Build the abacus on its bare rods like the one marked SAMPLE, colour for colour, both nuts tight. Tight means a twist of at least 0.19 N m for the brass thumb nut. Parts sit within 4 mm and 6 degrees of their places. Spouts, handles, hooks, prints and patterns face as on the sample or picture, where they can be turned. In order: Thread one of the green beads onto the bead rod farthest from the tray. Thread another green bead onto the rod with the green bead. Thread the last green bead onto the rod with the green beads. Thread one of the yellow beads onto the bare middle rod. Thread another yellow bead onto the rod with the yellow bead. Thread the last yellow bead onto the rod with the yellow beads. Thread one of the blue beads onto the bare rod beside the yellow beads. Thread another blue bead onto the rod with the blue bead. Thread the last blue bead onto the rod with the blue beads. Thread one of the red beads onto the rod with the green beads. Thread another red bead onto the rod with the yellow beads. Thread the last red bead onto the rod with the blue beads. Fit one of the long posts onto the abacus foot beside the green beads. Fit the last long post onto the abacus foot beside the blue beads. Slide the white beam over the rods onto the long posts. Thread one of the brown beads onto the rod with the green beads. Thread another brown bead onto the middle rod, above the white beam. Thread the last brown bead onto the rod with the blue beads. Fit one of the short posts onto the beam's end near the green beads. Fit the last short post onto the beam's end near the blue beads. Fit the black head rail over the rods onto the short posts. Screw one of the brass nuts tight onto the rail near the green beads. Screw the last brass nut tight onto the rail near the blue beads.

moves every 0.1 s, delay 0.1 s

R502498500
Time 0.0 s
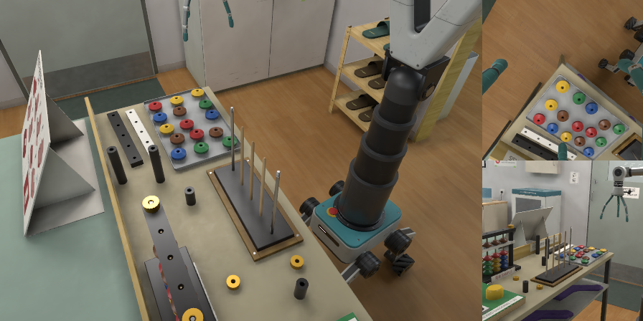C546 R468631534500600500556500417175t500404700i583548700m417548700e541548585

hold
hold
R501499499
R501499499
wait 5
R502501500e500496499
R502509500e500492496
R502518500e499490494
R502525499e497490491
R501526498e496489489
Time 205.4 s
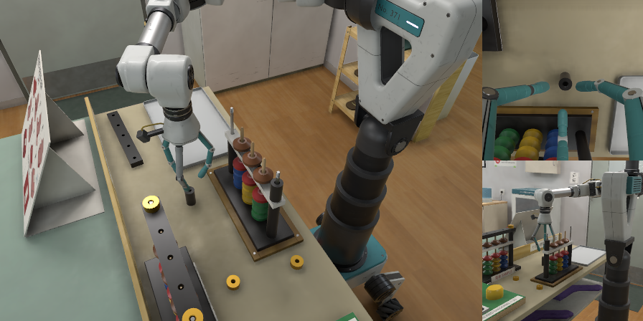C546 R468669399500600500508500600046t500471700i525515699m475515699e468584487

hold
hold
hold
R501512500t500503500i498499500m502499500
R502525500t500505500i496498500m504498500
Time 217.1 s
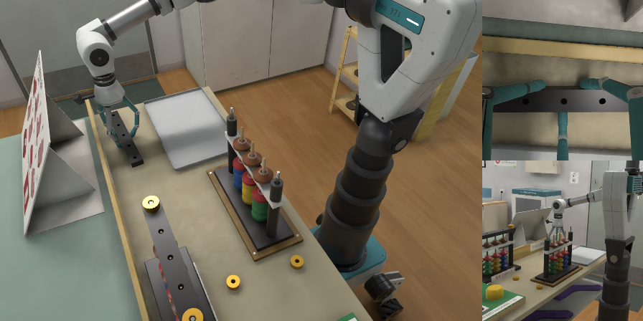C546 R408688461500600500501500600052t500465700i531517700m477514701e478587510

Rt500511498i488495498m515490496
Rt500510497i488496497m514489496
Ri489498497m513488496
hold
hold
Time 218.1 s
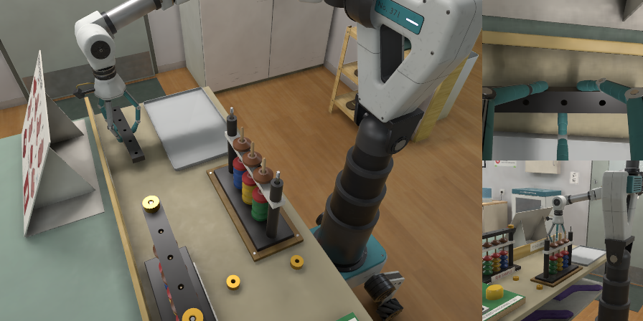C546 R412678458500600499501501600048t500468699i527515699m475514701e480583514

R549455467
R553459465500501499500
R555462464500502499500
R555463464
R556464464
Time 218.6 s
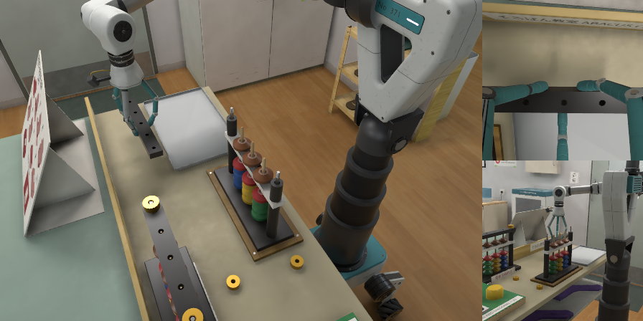C546 R432662445500600499504501600048t500468699i527515699m475514701e482578518

R556464463500501499500e497488497
R555464463501501499500
R555465463501502499500
R555464463
R556464464500502499500
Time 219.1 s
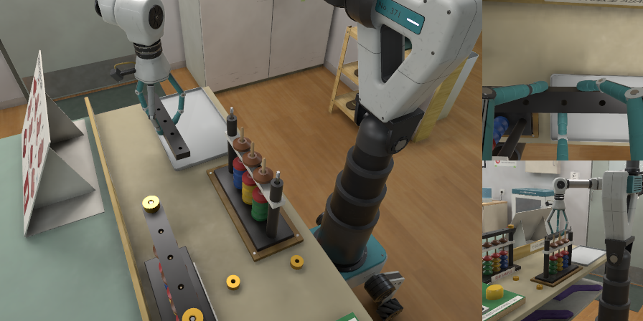C546 R454648430500600500506500600048t500468699i527515699m475514701e480573515

R556464464
R556464464500501499500
R556465464500501499500
R555464463500502499500
R555465463e483485462
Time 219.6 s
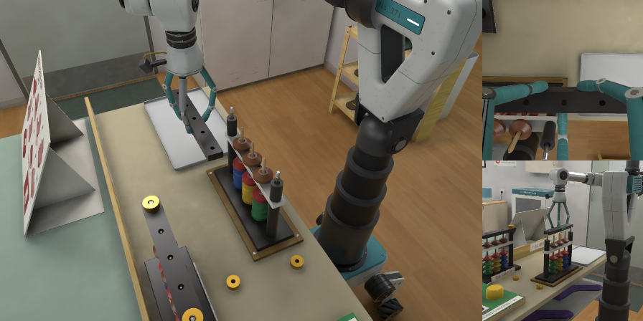C546 R475635416500600500507500600048t500469699i527515699m475514701e474570504

R556465463e483483459
R556466463500501499500e484482454
R557470463e486482448
R556475464501502499500e488482446
R547488470
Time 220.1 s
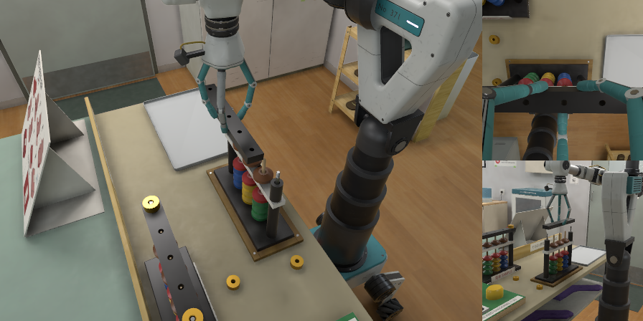C546 R497622402501600500509500600048t500469699i527515699m475514701e467562483

R536500477
R521507487
hold
hold
hold
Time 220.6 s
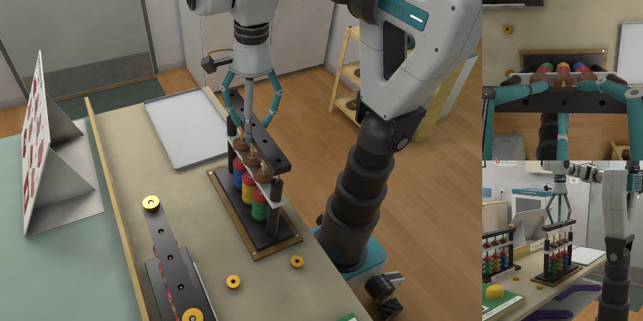C546 R506623396501600501510499599048t500469699i527515699m475514701e466561473

R502499500
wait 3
R502499499
hold
hold
R500504498500499498500
R499508498501498496500
R499509498
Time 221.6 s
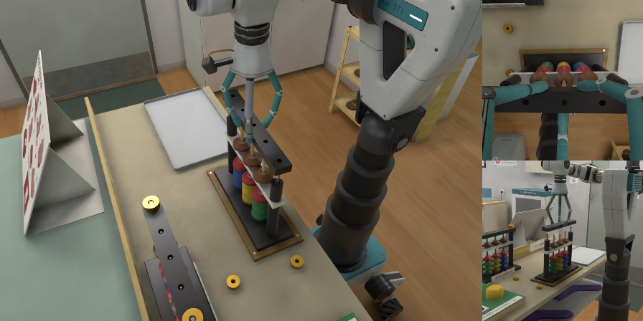C546 R506624396503600501510499600048t500468699i527515699m475514701e466562474

hold
hold
hold
hold
R501499500
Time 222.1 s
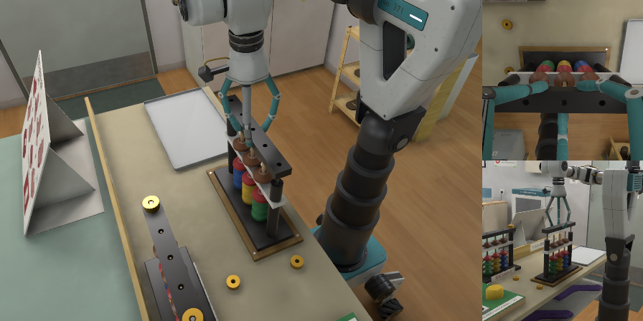C546 R506626396505600501508498600048t500468699i527515699m475514701e466564474

R501500500
R502502500501500500500
R502504500
R502505500
R501506500
R501506500
R501506499
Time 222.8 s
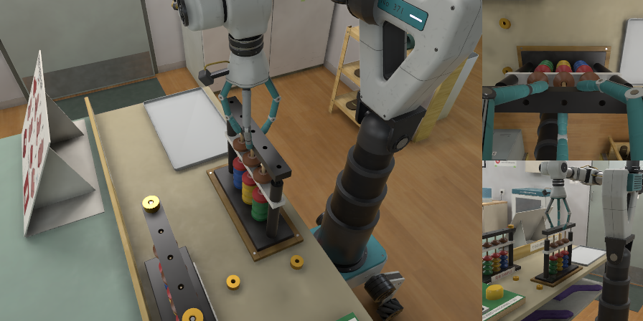C546 R506628396505600502508497600048t500468699i527515699m475514701e465565474

R501504498
R502503498
hold
R503501500
R502500501
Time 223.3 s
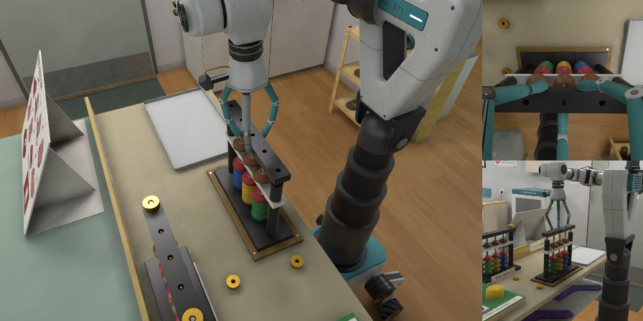C546 R506630396505600502508497600048t500469699i527515699m475514701e465566474

R502500502
R500500501
hold
R500500498
R501500497
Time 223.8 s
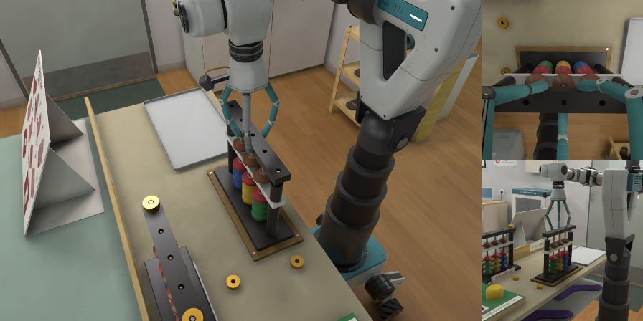C546 R506631396505600502508497600048t500469699i527515699m475514701e465566474

R503500498
hold
R503500500
R501500500
R501500500
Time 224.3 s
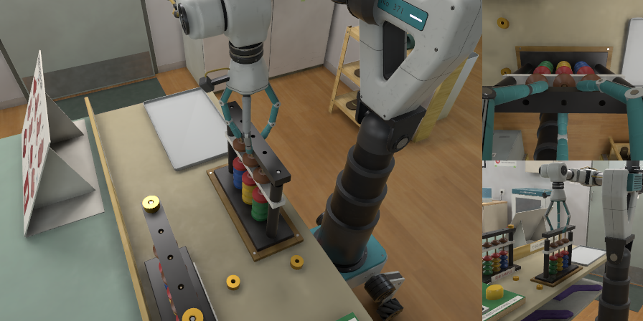C546 R506631396505600502508497600048t500469699i527515699m475514701e465567474

hold
hold
R501501500
R501503500
R501505500
R502505499
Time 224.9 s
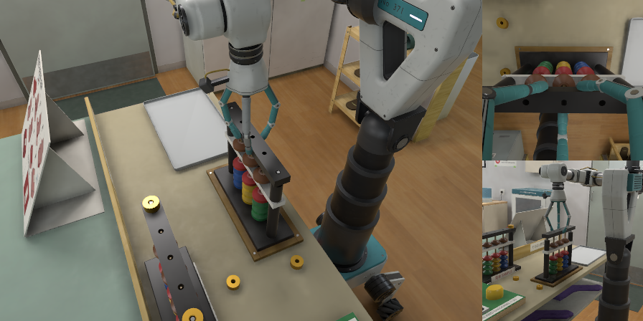C546 R506632396505600502508497600048t500469699i527515699m475514701e465567474

R502506499
R502506499
hold
hold
hold
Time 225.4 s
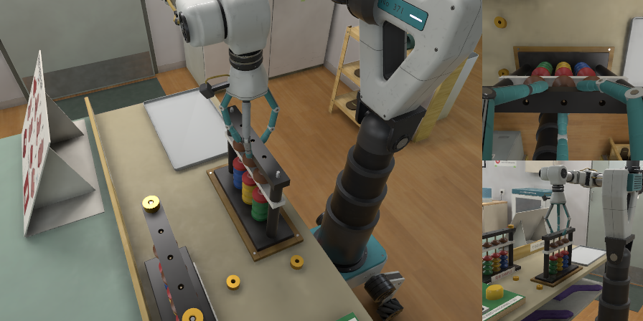C546 R506635396505600502508497600048t500469699i527515699m475514701e465569474

hold
Rt500498501i502501501m505498499
R502496499t500499500i501500500m502499499
R502495499m499500500
R502492499500499500500t500500499i500501499m499500500
R503484497500496500500t500499500m499500500
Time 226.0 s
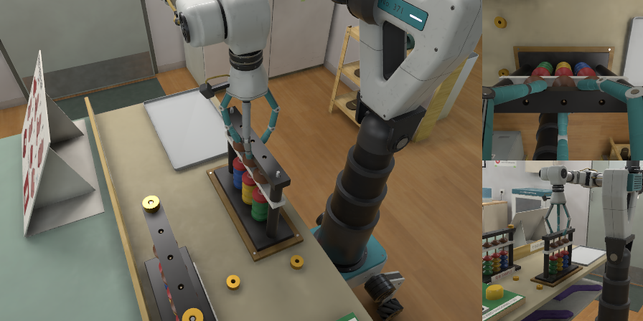C546 R506634396505600502508497600051t500467699i529515699m474515701e465568474

R504475495499493500500t500498500i502502500m498501500
R507472490499487500500t500494500i505503500m495503499
R510476487499481500500t500495500i504503501m492505499
R512483484499477500500t500498501m495503499
R513489482499475500500m498501499
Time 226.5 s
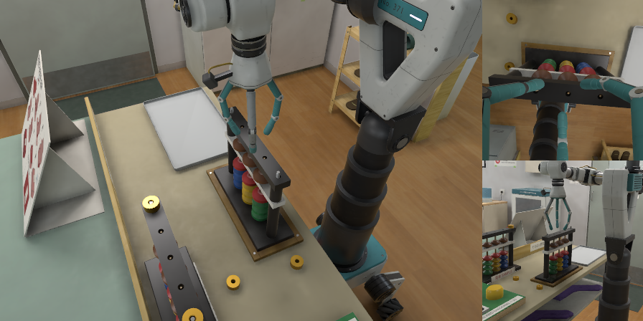C546 R508626393505600502493498600064t500461699i533519699m467519701e465564469

R513493482499475501500t500501500
R513495482498474501500
R513496482498474501500e500497481
R513497482498475500500
R513498482499475500500m501500500
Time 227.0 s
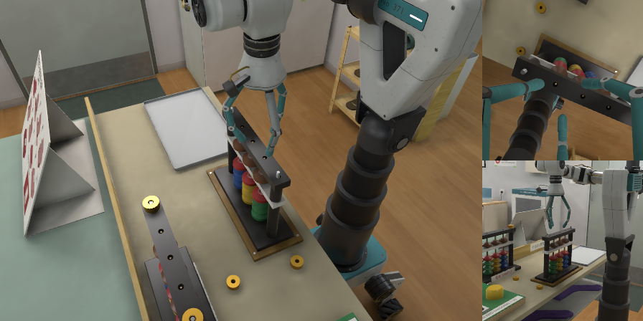C546 R512623386504600501459500591064t500462699i533519699m466519700e465563459

R513498482499475500500
R513498482499475500500
R513498482499475500500
R513499482499475501500
R513499482499474501500
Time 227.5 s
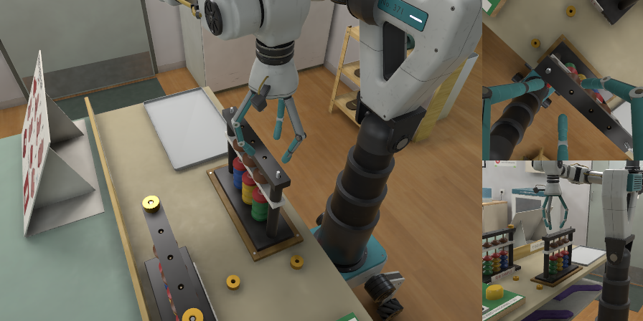C546 R517623379503600502431501572064t500462699i533519699m467519700e466563449

R513499482499474501500
R513499483499475500500
R513499483499475500500
R513499483499475500500
R513499482499475500500
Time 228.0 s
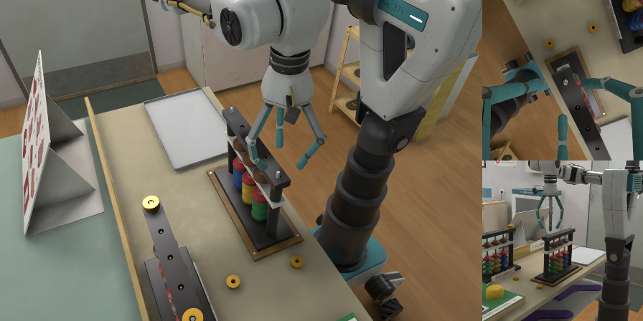C546 R521623372502600501410502544064t500462699i533519699m467519700e468564440

R513499481499475501500
R513499482499475501500
R513499482499474501500
R513500482499474500500
R513501482499474500500
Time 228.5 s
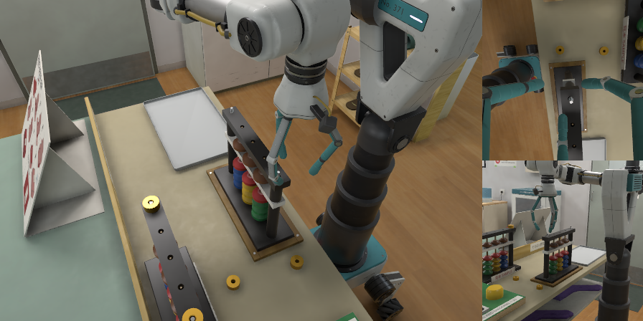C546 R526623365501600501401501510064t500462699i533519699m467519700e470564431

R513503482499475500500
R513504482499475501500
R514508482499475501500
R513514482500475501500
R512526484500477501500
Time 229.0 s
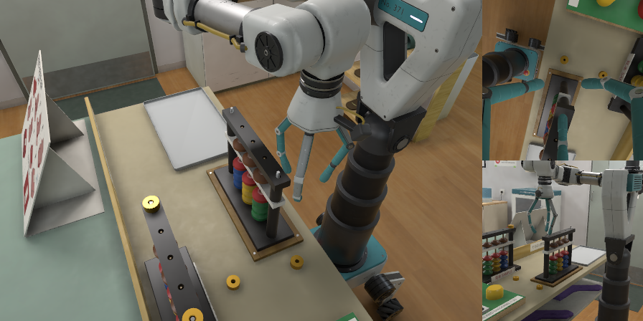C546 R530625358501600500403501475064t500462699i533519699m467519700e473565423

R510538486500480501500
R508549491499487500500
R505555495
R503559498
R502560500500499500500
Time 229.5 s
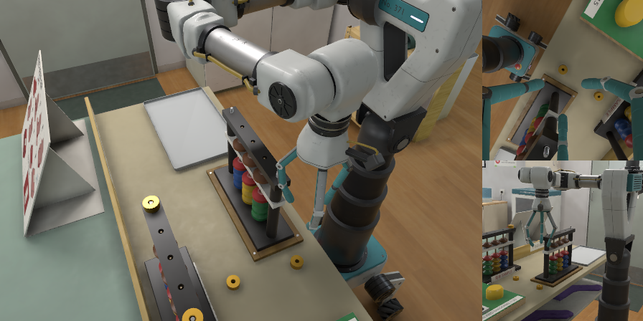C546 R533641354500600500410500456064t500462699i533519699m467519700e475575420

R501560500
R501560500
R501560500
R501559500
R501553500
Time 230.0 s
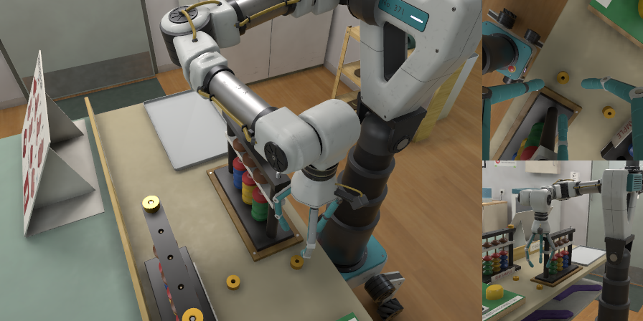C546 R533666354500600501411500455064t500462699i533519699m467519700e477588421

R502543500
R501528500
hold
R501505499
hold
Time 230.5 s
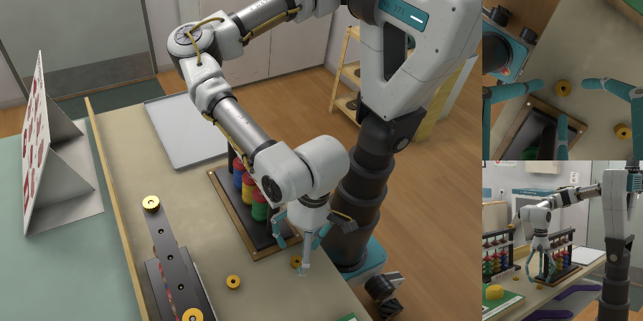C546 R533680354500600500411500455064t500462699i533519699m467519700e478594422

hold
hold
R502509500500498500500t500505500i496497500m505497500
R502519500500496500500
R501525500500494500500t500505500i496498500m505497500
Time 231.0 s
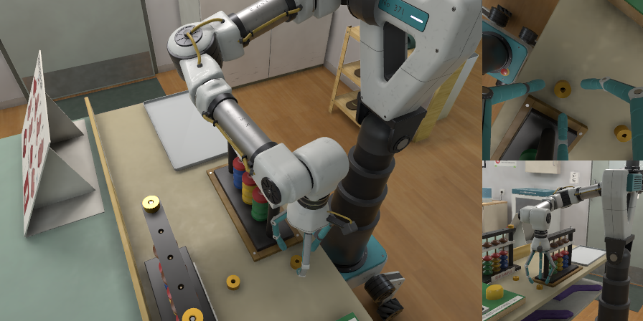C546 R533682354500600500411500454056t500466699i530517699m471517700e478595422

R501523500500494501500t500505500i496498500m505497500
R501514499t500505500i496498500m505497500
Rt500505500i496498500m505497500
R501502499t500505500i496498500m505497500
Rt500505500i496498500m505497500
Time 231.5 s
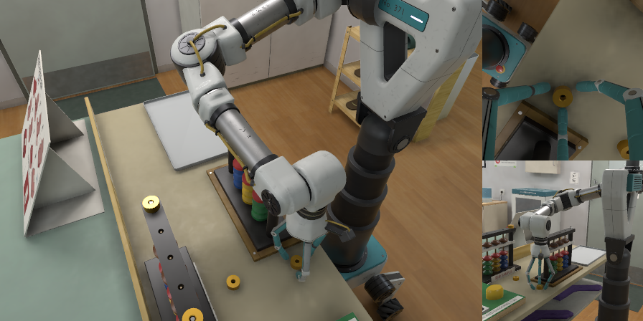C546 R533688354500600500414500449040t500474699i524514699m478513700e479598422

Rt500505500i496497500m505497500
Rt500505500i496497500m505497500
Rt500505500i496498500m505497500
Rt500505500i496498500m501499499
Rt500499500i496498500
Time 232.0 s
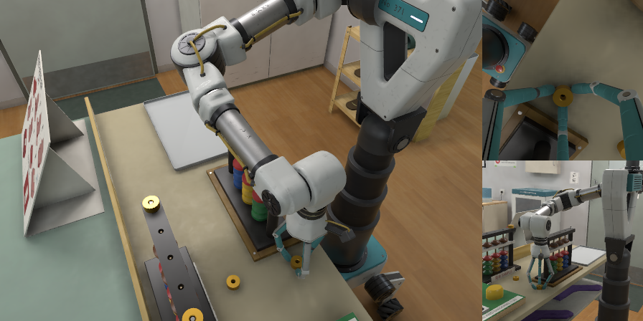C546 R533688354499600500414500449027t500481700i518511699m483510700e479598421

R501500500499500499500i500499500
Rt500506498i495496498m509495498
Rt500512497i489493496m514492496
Rt500510497i490494496m512493496
Rt500510497i487493496m512492496
